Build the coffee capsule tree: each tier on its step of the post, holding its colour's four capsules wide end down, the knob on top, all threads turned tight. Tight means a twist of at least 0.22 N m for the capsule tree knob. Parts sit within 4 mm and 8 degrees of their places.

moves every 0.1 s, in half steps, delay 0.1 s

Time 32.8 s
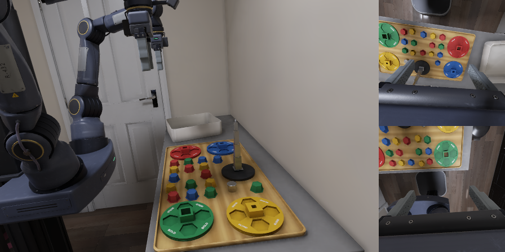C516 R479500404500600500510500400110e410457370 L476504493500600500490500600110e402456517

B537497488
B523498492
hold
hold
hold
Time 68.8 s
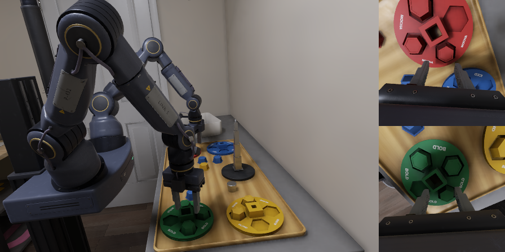C516 R492603395500600500592500461051e462479362 L503605523496600507553496585051e461482524

R502496606500504500500 L545498441495526498500
R501498602500504500500 L543498442497526499500
R500502606 L544500439496526499500
R501510602500502500500 L544504444495526498500
R501518602500504500500 L544508444495526498500
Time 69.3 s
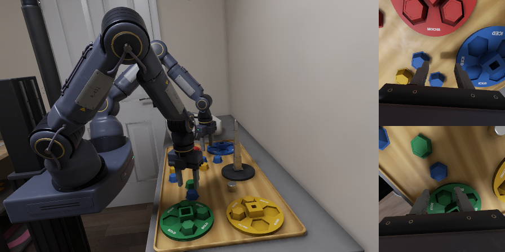C516 R492602427500600500591500458051e474483384 L517605506499600503573499568051e469488518

R501522591 L539508448496522499500
R500520570502502499500 L530508459497518499500
R500514542 L518504474497512499500
R498506518
hold
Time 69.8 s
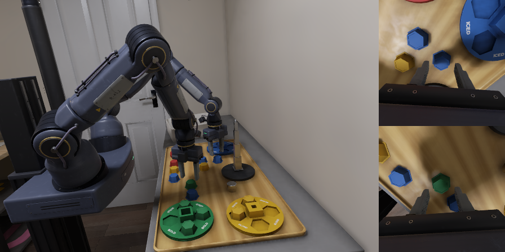C516 R493607445500600500590500456051e479488398 L525607495500600500584501555051e473493515

hold
L498500501
hold
R499502498 L497502499
R499516498 L497516499
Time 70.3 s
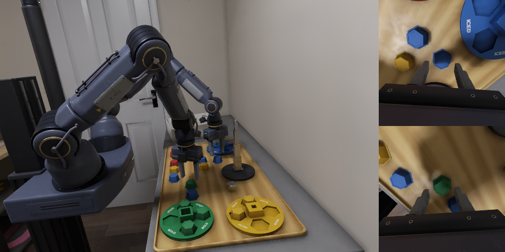C516 R493607445500600500590500456051e479488397 L525607496500600500583501555051e473493516

R499530498 L497530499
R498532501e517526511 L498532501
R498526501e513522508 L498526501
R497514499e506512506 L498514501
Re503504501
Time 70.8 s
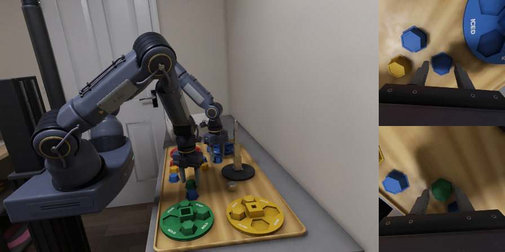C516 R493614445500600500590500456051e482493400 L525614496499600500583501555051e476497515

hold
hold
R500500500500500500480 L499498498502500499480
hold
hold
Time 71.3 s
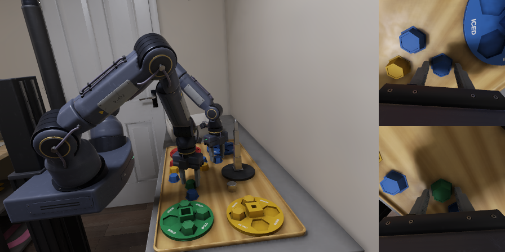C516 R493614445500600500590500456051e482493400 L525614496500600500584500555049e476497514

R497498499
hold
hold
R498494501500500500494 L497496499500500500495
R498470501 L497484499
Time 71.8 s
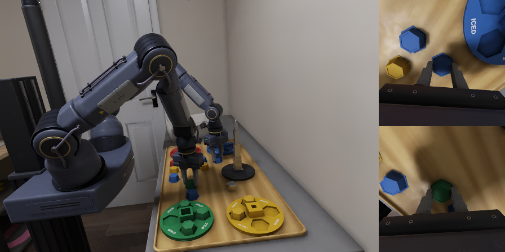C516 R493614445500600500590500456035e482492400 L525614496500600500583500555035e476497514

R497446492499502498500 L498466501
R486444460500512500500 L502452506
R474456429500520500500 L505448515
R467474408500526500500 L513460531
R465488396498528501500 L521474548
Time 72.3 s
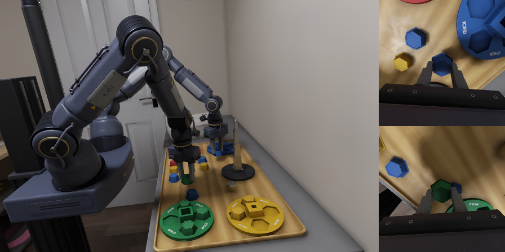C516 R489602432501600500583500444035e473480389 L527604499500600500584500555035e472492517

R464496394498528501500 L527490556
R465500396500528500500e463478439 L527496556
R462504395500528500500 L525502557
R463506397498526501500 L524506555
R470508417498520501500 L518508544
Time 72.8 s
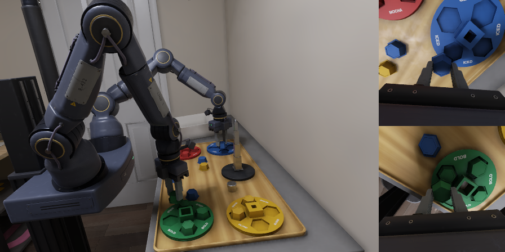C516 R480603404500600500566500425035e463474374 L534603514500600500584500555035e472497524

R478508440500516500500 L514508533
R489504470 L508504516
R496500489
R498498501498500501500
hold
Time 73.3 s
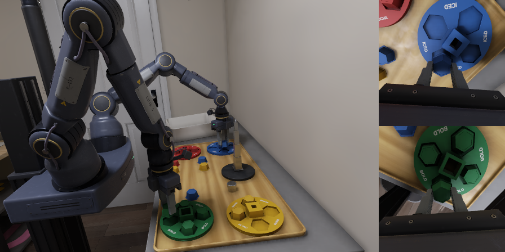C516 R477604396500600500561500421035e460473370 L536604519500600500584500555035e473499526

R498500501
R498504501 L497502499
R500522500502500499500 L497518499
R501542502 L497534499499500498500
R498546501 L500540500
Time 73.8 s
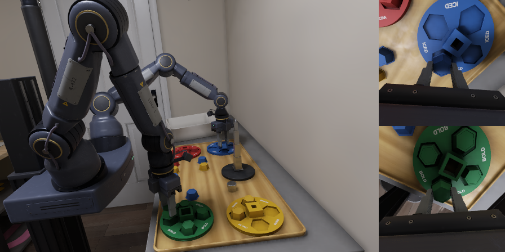C516 R477607396500600500561500420035e462474371 L536607518500600500584500555035e474500526

R498534501500498500500 L499536498
R497518499 L497520499
hold
hold
hold
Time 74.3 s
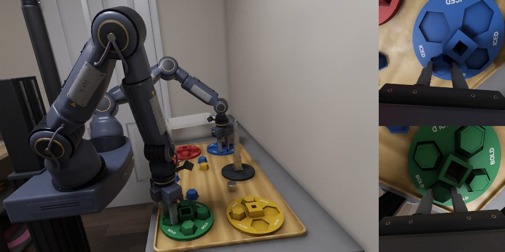C516 R477613396500600500561500421035e469479377 L536613518501600500583500555035e475504526

R497500499500500500510 L500500500500500500516
hold
hold
hold
L497498499
R498500501
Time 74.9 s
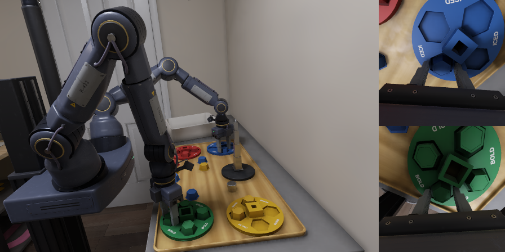C516 R477614396500600500561500421045e469479377 L536614518500600500583500555051e476505526

R498496501 L497492499
R500478500500502500500 L497470499
R502460499498504501500 L494448494500498500500
R504462499493508509500 L469444473500484500500
R504476499486514520500 L443460448500472500500
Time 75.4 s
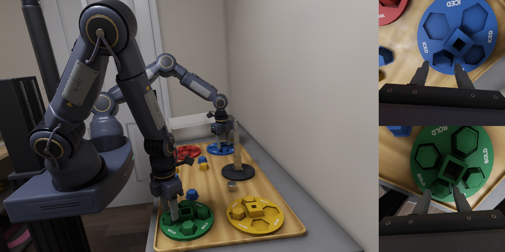C516 R478608396499600499560500420045e465477373 L535606517501600500582499557051e474500526

R508482497485518524500 L429476434500464500500
R510484498485520524500 L423488428500462500500
R511488500485520524500 L421494429498462501500
R511490502487518524500 L419496427498462501500
R513492502487518524500 L419496427501462502500
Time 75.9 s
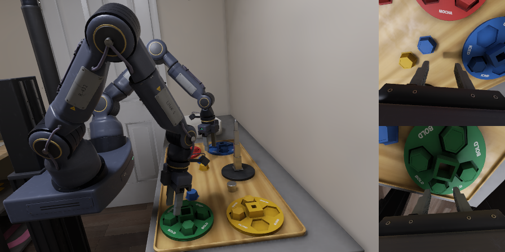C516 R480604396476596488545500411045e468480372 L516602499501600500559500580051e467485516

R513492500488518526500 L419496427501462502500
R513494502490518525500 L420498427500462500500
R513498502490518525500 L423502428500462500500
R512500504491520527500 L420506427498462501500
R510504505492518526500 L422510430498462501500
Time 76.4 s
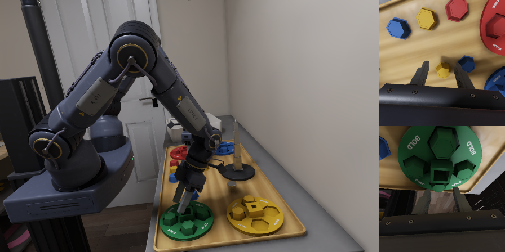C516 R484603396452586485530500404045e476488375 L495602480501600501528499596051e461475499

R510506505494518525500 L421516429500462500500
R510508503494518525500 L424520432501464502500
R507508502497516520500 L440518445501470502500
R503506503497512516500 L454514461500478500500
R499502503499506509500 L474506480498488501500
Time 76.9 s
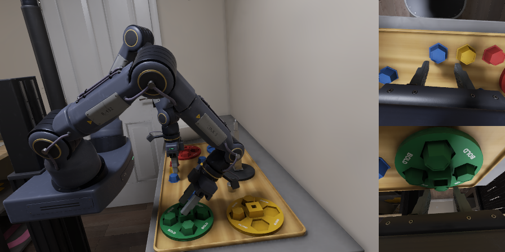C516 R487605397431572491513500401045e485502377 L476607462500600501495499600051e456473475

R499500503 L490502495498496501500
hold
hold
hold
hold
R497512499 L498516501
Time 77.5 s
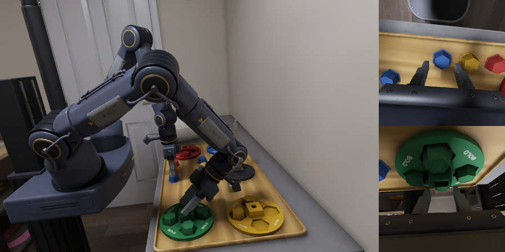C516 R487605398430571491512500401045e485503377 L475607461500600500493500600051e456474475

R496526499500498500500 L498532501
R497530499 L500534500
R498522501 L500524500
R498510501 L496514501
L496504501499502498500
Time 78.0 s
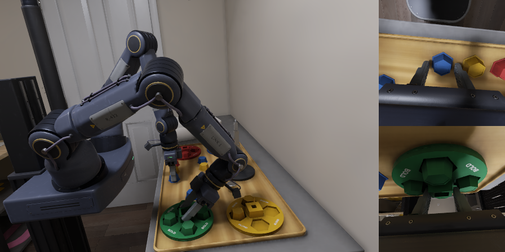C516 R487611397430571491513500401045e487507378 L475614461500600500494500600051e460479472

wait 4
R499498503
hold
hold
hold
R497498503500500500490 L498498501500500500480
hold
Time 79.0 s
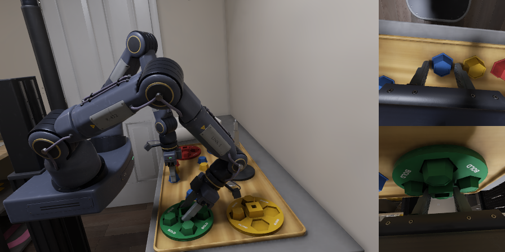C516 R487611397430571491513500401045e487507378 L475614461500600500494500600051e460479471

hold
hold
hold
hold
hold
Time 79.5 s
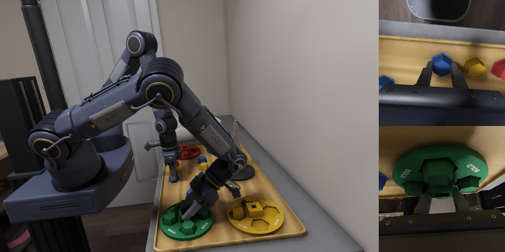C516 R487611398430571491513500401042e487507378 L475614461500600500494500600035e460479471

R500500500499500498490
R500484500e495492493 L498488501500500500495
R500458500e488474490 L498468501
R503432509500508500500 L506450511500496500500
R513420525500524500500 L517446528500488500500
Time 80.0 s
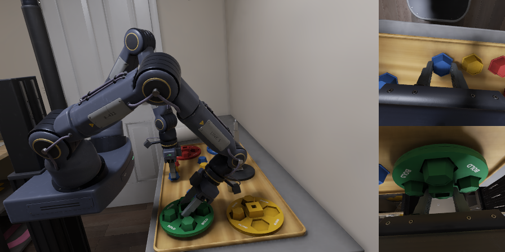C516 R488605398430571491513500401041e486505377 L475610461500600500494500600035e458477473

R526422537498534501500 L530456547500482500500
R534430547499538503500 L541478560500478500500
R538434552501538502500 L548492568500476500500
R541436553500538500500 L549498572500474500500
R541438553500538500500 L549498572500474500500
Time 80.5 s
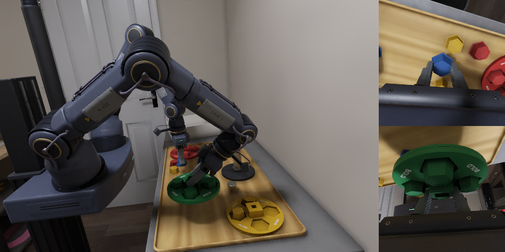C516 R497585410431571516477499403041e481495376 L487602477500600500473500596035e457472489

R541438553500538500500 L547498570500474500500
R540436552500538500500 L549498570502476499500
R540436552500538500500 L549498570502476499500
R542438551502538499500 L549498570499474498500
R544438550502538499500 L548498568499474498500
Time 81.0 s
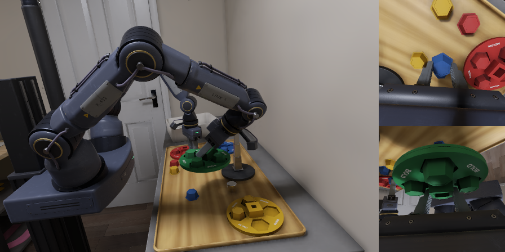C516 R507570423439571536448499415041e479491377 L499602494500600500453500589035e461474498

R542438551500538500500 L549496570502476499500
R542438551500538500500 L548498568500476500500
R544438550500538500500 L546498568500476500500
R544440552500538500500 L547500570500476500500
R545444554500538500500 L549500570502476499500
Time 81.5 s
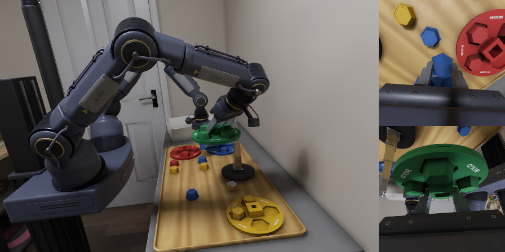C516 R521552438458571557419499441041e475485381 L513602514499600500433500574035e466481509

R549452559502540499500 L549502570501474497500
R550468563502538499500 L547502566499474498500
R552480568499538498500 L548502568500476500500
R551498571499538498500 L548504568500476500500
R549510572500538500500 L548506568500476500500
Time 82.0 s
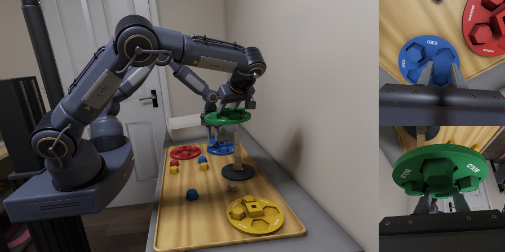C516 R535545456481571568403500474041e475483388 L527603533499600500417500556035e472491516

R541516562500534500500 L541504560501478497500
R531514546500526500500 L531502546501482497500
R518510527501518497500 L518500527502490499500
L506500511500496500500
L500498500
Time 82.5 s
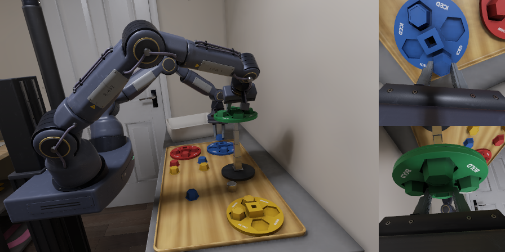C516 R543549467496571571400500495041e476485394 L534604544500600500410500545035e475499520

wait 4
R497498497
hold
R499498496
hold
hold
R497526499 L499520498
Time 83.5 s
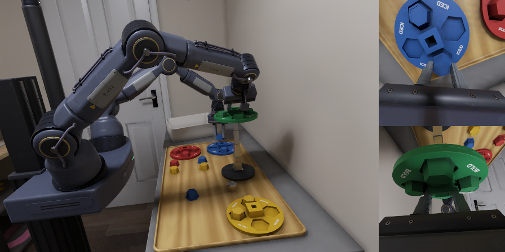C516 R543549466496571571400500494041e477485393 L534604544500600500411500545035e475499520

R496558499 L499540498
R497582499 L498544501
R497588499 L498530501
R497596497 L497516499
R497594497e533556497
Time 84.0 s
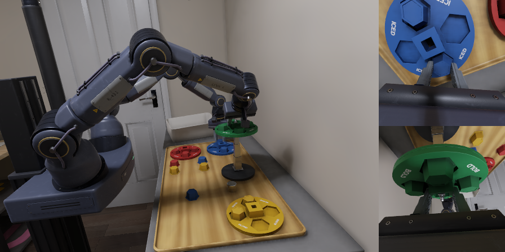C516 R543568467496571571400500494041e482493393 L534613544500600500411500545035e478505521

R497598499e533564499
R497592499
R497570499500500500500
R497538499
R499516498
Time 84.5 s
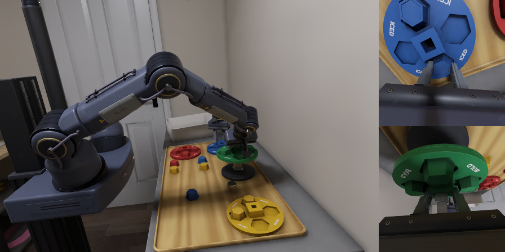C516 R543591467496571571400500494041e488506393 L534613544500600500411500545035e477505521

hold
hold
hold
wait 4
R497524499
R497552499
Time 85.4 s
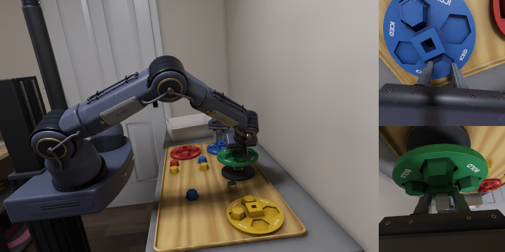C516 R543593467496571571400500494041e489508393 L534613544500600500411500545035e477505521

R497556499
R497540499
R497524499
R499514498
R499504498
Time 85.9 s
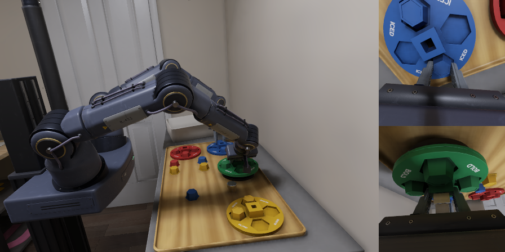C516 R543605467496571571400500494041e491515394 L534613544500600500411500545035e477505521

hold
hold
R497502499498500501510 L499500498500500500516
R497502499498500501503
hold
hold
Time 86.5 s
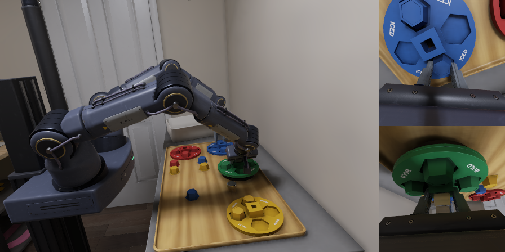C516 R543605467496571570400500494041e491515394 L534613544500600500411500545035e478505521

hold
hold
R496486489 L496482499
R498470471 L496456499
R497460450497496499500 L482442485500508500500
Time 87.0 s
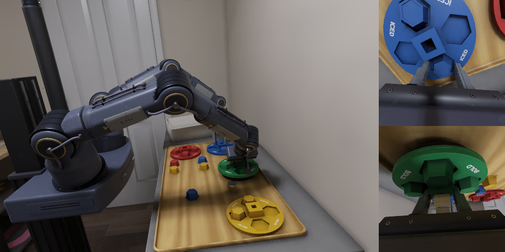C516 R543604466495571570400500494044e491515394 L534612544500600500411500545051e477504521

R491460435489492500500 L455450463500522500500
R474478439480488499500 L432466448500534500500
R452506462475482496500 L423484441500536500500
R438522488473480495500 L423494439500536500500
R433516514470480494500 L420496437500538500500
